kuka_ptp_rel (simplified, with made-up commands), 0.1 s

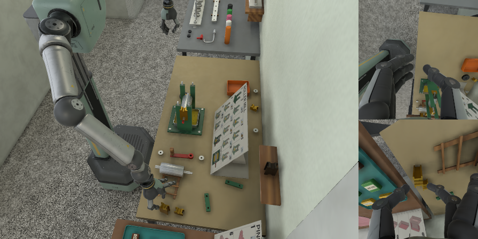R joints 69 64 -120 65 -28 3 28, 500 -609 100, 24 -9 -97, 32 95 -1, 36, tips 0 -28 144, 23 102 129, 0 26 146, -23 103 129. L joints 109 73 -122 125 -75 -3 -40, 391 366 324, 0 -1 -100, 100 0 0, 20, tips 0 20 145, 23 -18 147, 0 -18 147, -23 -18 147. Torso joints 922. Base. Camera 710 -1050 1277, -13 61 -78, 99 15 -5

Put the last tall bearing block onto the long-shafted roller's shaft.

R: PTP_REL {A1 -0.61, A2 -0.66, A3 -0.06, A4 -1.13, A5 0.54, A6 0.66, A7 -0.37}
R: GRIP(36.7)
L: GRIP(19.9)
